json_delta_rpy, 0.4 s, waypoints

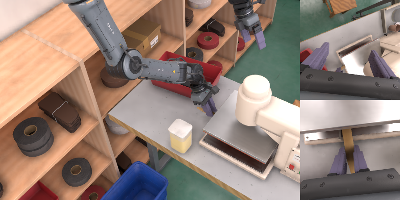R 386 -28 45, 42 -11 -90, -24 -97 0, 21. L 502 161 290, 40 -9 -91, 61 -71 34, 94. Base. Camera 567 -936 1151, -30 60 -74, 93 35 -10

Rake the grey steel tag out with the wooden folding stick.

{"right": {"position": {"x": -7.8, "y": -8.5, "z": 9.7}, "rotation": {"roll": -0.3, "pitch": -2.0, "yaw": 0.0}, "grip": 0.00}, "left": {"position": {"x": -0.1, "y": -0.4, "z": -0.3}}, "base": {"forward": 0.0, "left": -0.1, "turn_left": 0.0}}
